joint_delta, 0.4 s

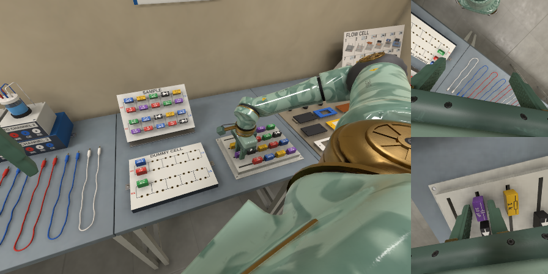R joints 85 83 -118 107 -121 67 -55, 320 -462 44, -1 0 -100, 90 -43 -1, 28. L joints 139 25 -107 111 161 -98 106, 340 76 414, 0 0 -100, 0 100 0, 110. Torso joints 439. Base. Head -44 46. Camera 94 -56 597, 50 -48 -72, -69 -72 0

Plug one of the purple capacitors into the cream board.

R494496498494502489504500 B500500500 E501500
